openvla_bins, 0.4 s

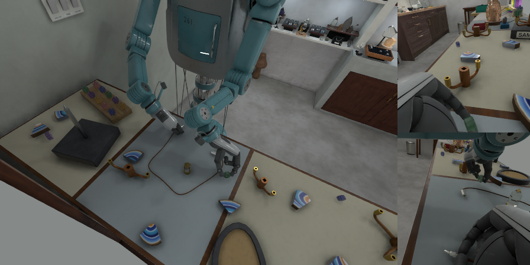R -81 -14 767, 36 37 86, 54 67 -51, 0, tips 18 36 106, 20 52 108, 6 44 67. L 97 140 620, -3 96 29, -99 0 -10, 9, tips 15 -30 124, 16 -65 125, 6 -44 66. Base. Camera 1415, 6 -63 -77

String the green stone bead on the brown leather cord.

126 119 122 107 122 177 0 128 127 129 128 128 129 128 128 129 113 110 142 104 161 168 0 128 128 128 128 128 128 128 127 127 128 128 128
